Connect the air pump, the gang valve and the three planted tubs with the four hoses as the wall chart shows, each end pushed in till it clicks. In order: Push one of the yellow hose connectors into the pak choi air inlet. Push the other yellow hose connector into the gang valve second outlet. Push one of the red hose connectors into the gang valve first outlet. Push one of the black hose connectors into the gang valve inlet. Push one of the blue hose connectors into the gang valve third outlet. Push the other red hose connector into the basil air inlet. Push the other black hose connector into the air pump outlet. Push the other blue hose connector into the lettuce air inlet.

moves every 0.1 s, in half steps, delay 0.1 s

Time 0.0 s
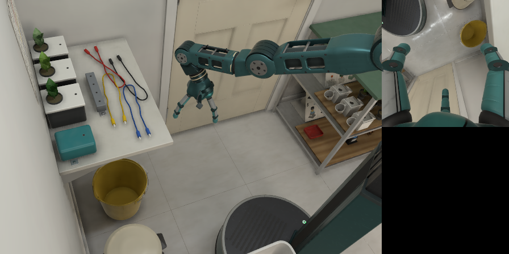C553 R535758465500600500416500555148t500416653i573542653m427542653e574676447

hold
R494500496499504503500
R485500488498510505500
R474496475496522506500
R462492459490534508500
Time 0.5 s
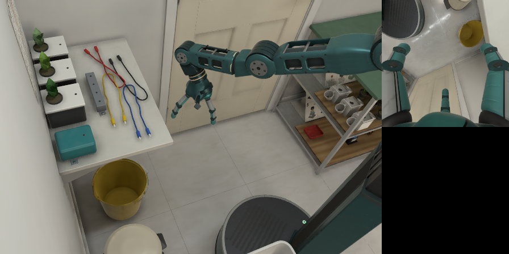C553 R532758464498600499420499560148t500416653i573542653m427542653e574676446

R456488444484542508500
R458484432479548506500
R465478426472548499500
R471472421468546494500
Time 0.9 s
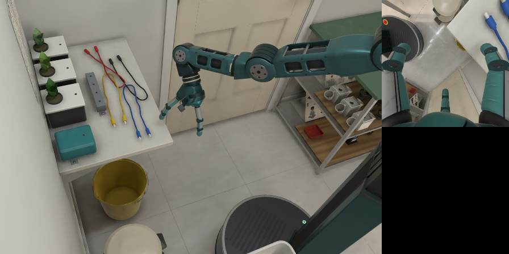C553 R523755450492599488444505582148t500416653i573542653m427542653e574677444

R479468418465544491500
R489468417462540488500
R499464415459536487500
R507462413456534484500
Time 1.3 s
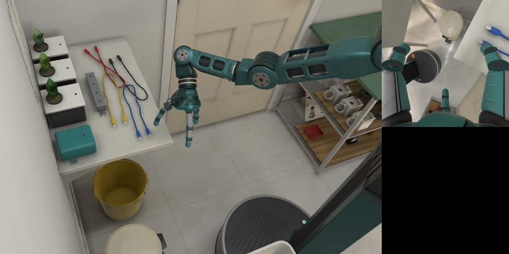C553 R519748432492593465474532591148t500416653i573542653m427542653e576682441

R513462412456532484500
R519464410457532486500
R522466409459532487500
R525466406464532490500
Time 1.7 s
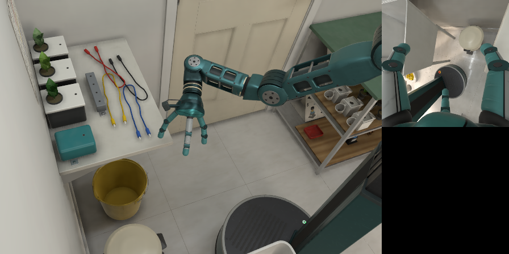C553 R522739411491579440501560580148t500416653i573542653m427542653e586693435

R528464401470528494500
R527460399476524498500
R525458406482518502500
R521458416487512505500
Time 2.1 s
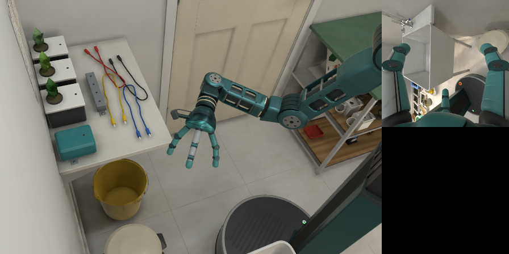C553 R528730390481567428518574564148t500416653i573542653m427542653e603706424

R515466435491506503500
R510476456494502502500
R504488477
R502496493499500503500
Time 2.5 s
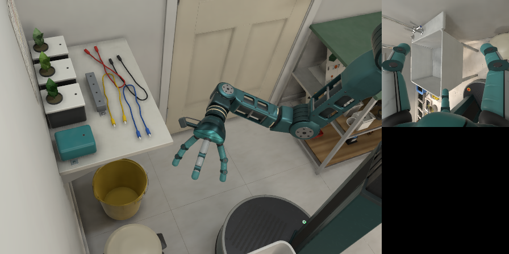C553 R531723377477563425519578560148t500416653i573542653m427542653e612709418

hold
hold
R500500500
B500500496
B500500485
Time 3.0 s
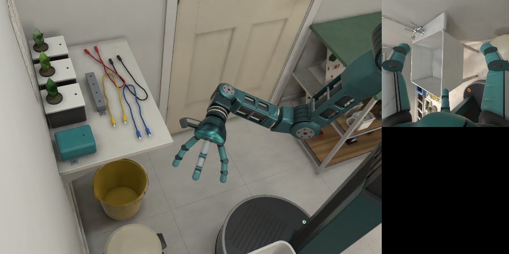C553 R531723377476562425519578559148t500416653i573542653m427542653e612710418

B500500471
R499498503 B500500457
R499498504 B500500446
B500500437
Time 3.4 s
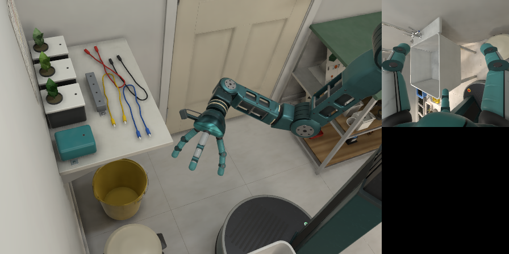C553 R529723386470562427523578558148t500416653i573542653m427542653e614710421

R501500502 B500500431
B500500427
B500500427
B500500431
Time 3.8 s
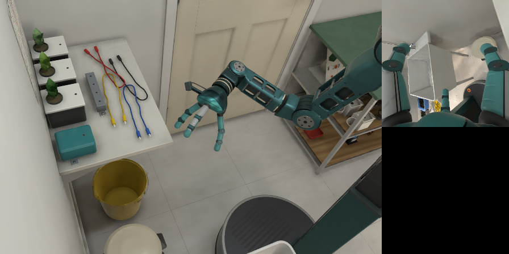C553 R529723413456562435534578552148t500416653i573542653m427542653e618710429

B500500437
B500500445
B500500456
R499500498 B500500470
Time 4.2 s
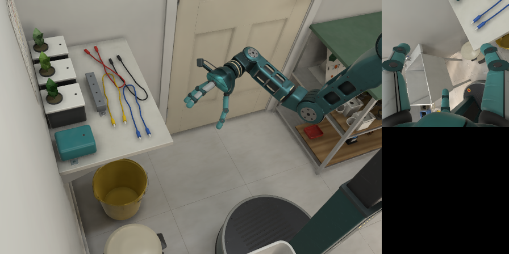C553 R533723437444562445544579544148t500416653i573542653m427542653e624710435

B500500484
R499500496 B502500496
B507500504
B514500508
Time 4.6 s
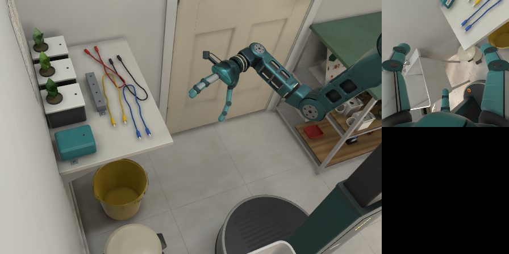C553 R535723444441562448546579541148t500416653i573542653m427542653e626710437

B522500511
B530500514
B537501518
B543501521
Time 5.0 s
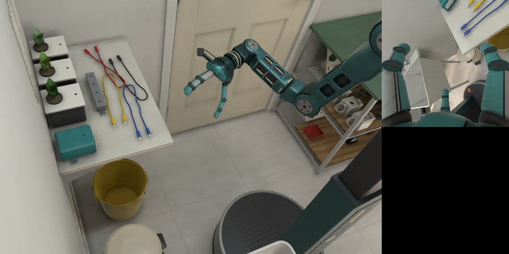C553 R530723448442562447545578543148t500416653i573542653m427542653e621710444

R498502501 B548501522
B554501523
B559501526
B563502529
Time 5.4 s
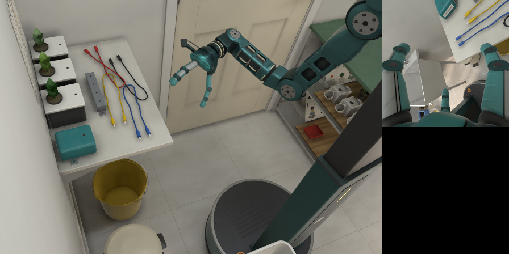C553 R518723458446562443542578546148t500416653i573542653m427542653e609710461

B565502531
B568502531
B570502531
B571502532
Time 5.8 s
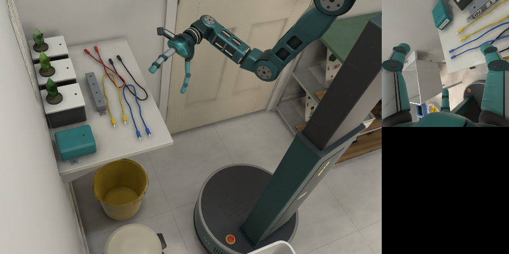C553 R499723471452562438538578549148t500416653i573542653m427542653e590710481

B571502532
B570502532
B568502531
B565502529
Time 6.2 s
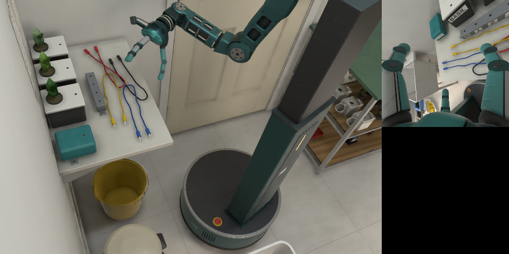C553 R478723483458562434533578553148t500416653i573542653m427542653e567710502

B562502528
B558502526
B553502523
B548501520
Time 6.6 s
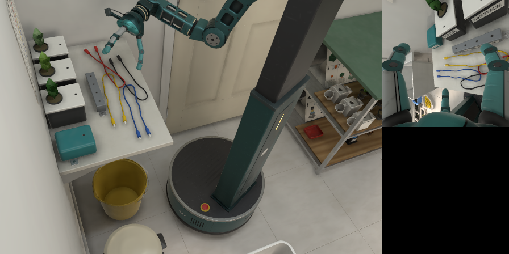C553 R459723491464562430528578555148t500416653i573542653m427542653e546710518

B542501518
R502498499 B535501516
B529501513
B522501508
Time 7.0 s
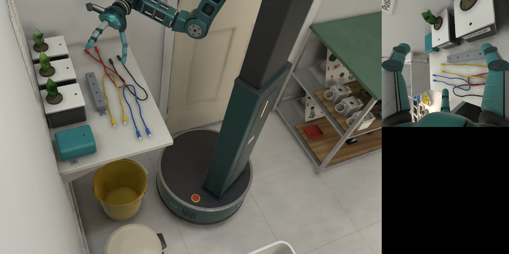C553 R445723496469562428525578557148t500416653i573542653m427542653e530710529

B514501505
hold
hold
hold
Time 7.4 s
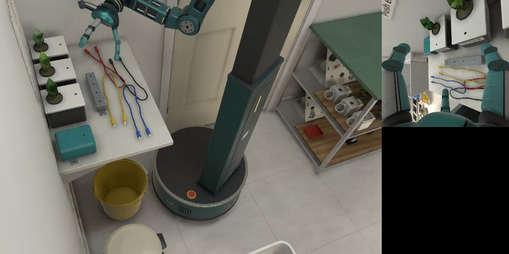C553 R440723498470562427524578557148t500416653i573542653m427542653e525710532

hold
hold
hold
hold
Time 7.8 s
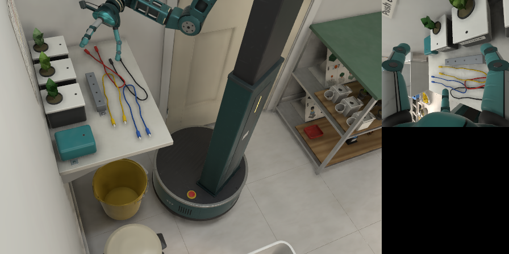C553 R441723498470562428523578557148t500416653i573542653m427542653e525710532

hold
hold
Rt500502499i496498500m504497500 B500500500
Rt500516505i483490505m517490505
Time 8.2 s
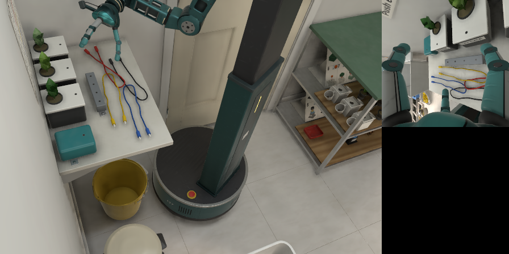C553 R440723498470562428523578557148t500416653i573542653m427542653e525710532

Rt500533508i478487506m522487506
Rt500533506i478487504m522487504
Rt500536501i478487502m522487502
Rt500538494i478487499m522487499
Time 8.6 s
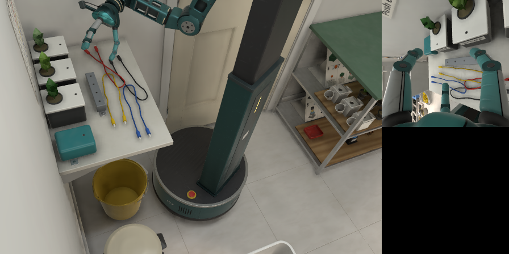C553 R440723498470562428523578557101t500445660i553530658m447530658e525710532

Rt500538489i478487497m522487497
Rt500537482i481489496m519489496
Rt500533477i486492495m514492495
Rt500528477
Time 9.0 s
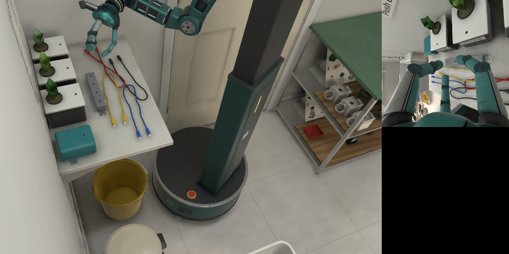C553 R440723498470562428523578557030t500492649i527515656m473515656e525710532

Rt500522480
Rt500515486
R499502498t500507488
R502512493504496501500
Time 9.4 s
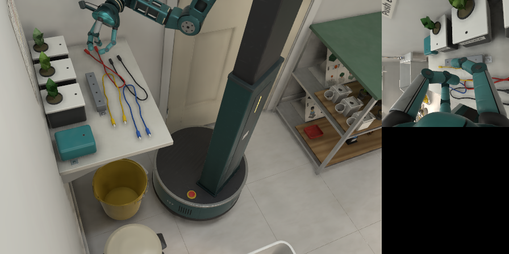C553 R440723498470562428523578557029t500524623i519511652m481511652e525710532

R505524483507492502500
R512538462513484502500t500500495
R521552441518474504500
R528556424520466508500
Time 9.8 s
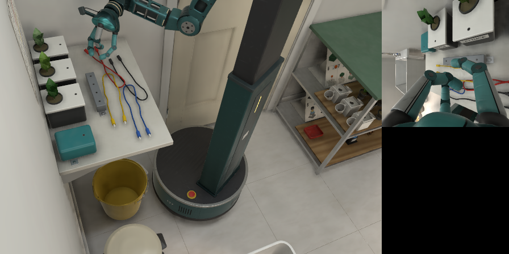C553 R442728493474566429519575563030t500526614i519511652m481511652e524709531

R532554412520460510500t500500499
R534552405520456510500
R534552405517456507500
R532554412515456501500t500500501
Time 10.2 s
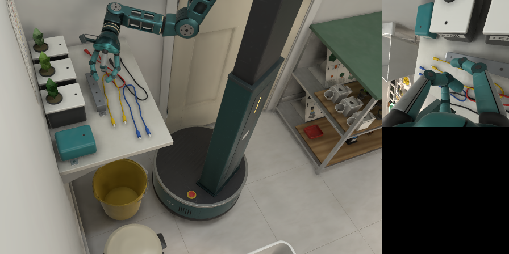C553 R449741475489575435493565576030t500526611i519511652m481511652e520708525

R527554422515458495500
R519548442513466489500t500500501
R514540461510474486500t500500501
R508526480506484487500t500500502
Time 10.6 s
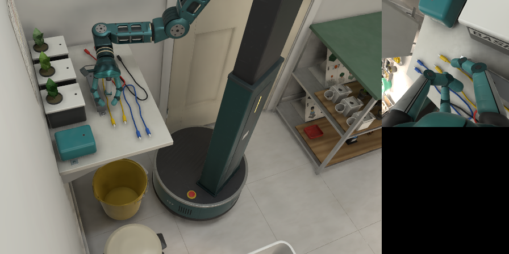C553 R456753458510582444471557577030t500526612i519511652m481511652e508703517

R504512492505492492500t500500502
R504504499t500500502
Rt500500502
hold
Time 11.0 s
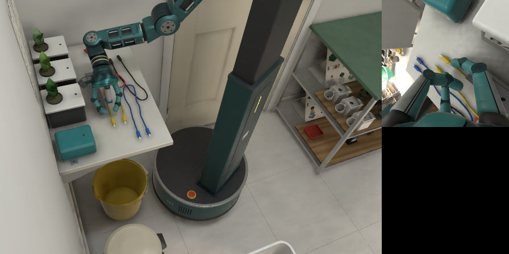C553 R457757455520583448469556577030t500526614i519511652m481511652e501698514

hold
R498500501499500498500
hold
hold
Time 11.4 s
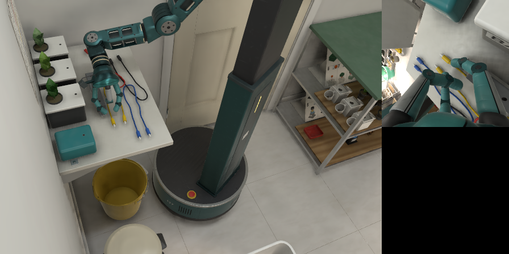C553 R457757455521583448469556577030t500526616i519511652m481511652e501698514

R508512487
R514522474
R510524475
R505522485
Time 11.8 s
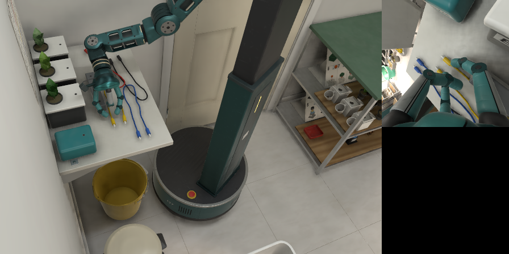C553 R459759453521583448469556577030t500526616i519511652m481511652e501697512

R504520492
R501518497
R500514500
R501508502
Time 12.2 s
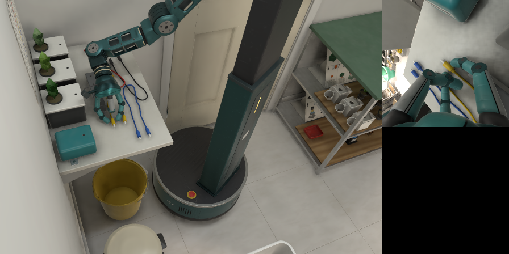C553 R460764450521583448469556577030t500526616i519511652m481511652e498695510

R503508501i501501501m499501501
Ri502501502m498501502
Ri503502503m496502503
Ri505503504m495503504
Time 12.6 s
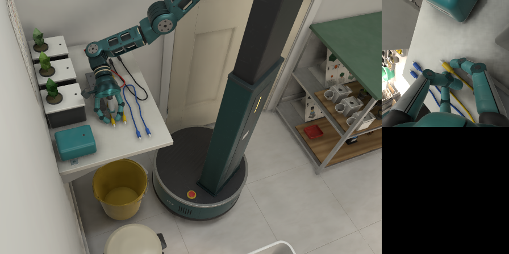C553 R460764450521583448469556577028t500526616i517510652m483510652e497694510

Ri491495501m509495501
Ri481489489m519489489
Ri483490489m517490489
Ri489495492m511495492
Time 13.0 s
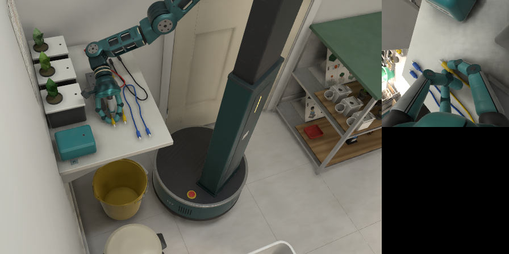C553 R460765451521583448469556577019t500526616i512507652m489507651e497694510

Ri490496494m510496494
Ri490496495m510495495
Ri490496495m510495495
Ri490496495m510495495
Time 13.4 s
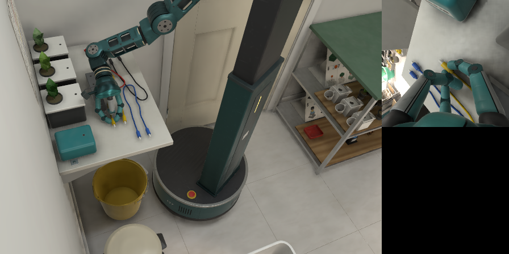C553 R460765450521583448469556577019t500526616i512507650m489507650e497694510

Rt500500499i490496494m510495494
Ri490496495m510495495
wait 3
Rt500500501i489494497m511494497
Ri482490488m518490488
Rm518490487
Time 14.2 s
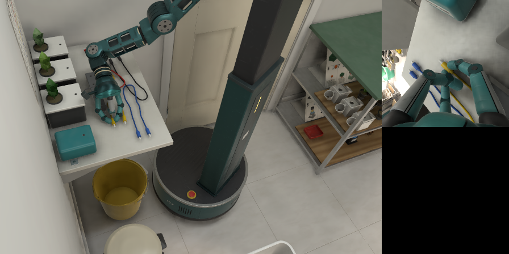C553 R460765450521583448469556577019t500526615i512507651m489507651e497694510

Rt500500499m518490486
hold
Rm517490488
Rt500500501
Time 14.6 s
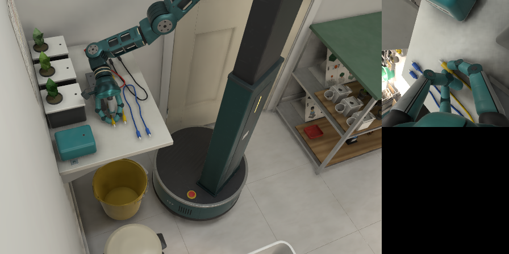C553 R460765450521583448469556577018t500526615i512507650m489506650e497694510

hold
hold
hold
hold
R500496500
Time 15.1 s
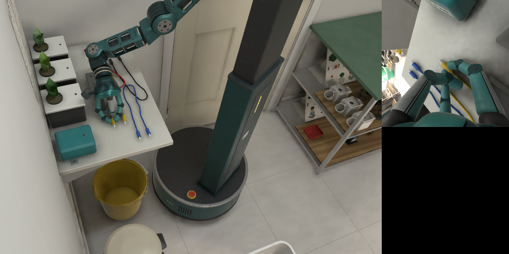C553 R460765450521583448469556577018t500526616i512507650m489506650e497694510

R500490500
R501482502499498504500
R504478505498498511500
R510480509497498522500
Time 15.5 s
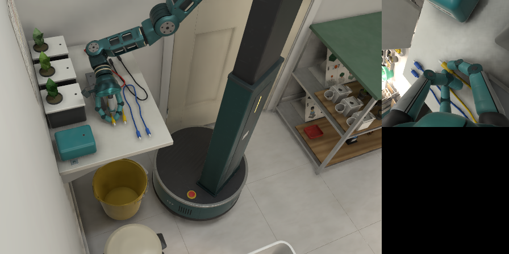C553 R460762451519583448467555577018t500527616i512507650m489506650e500696511

R521486516498498530500
R528488526498498537500
R531486538499498543500
R530482555502502546500
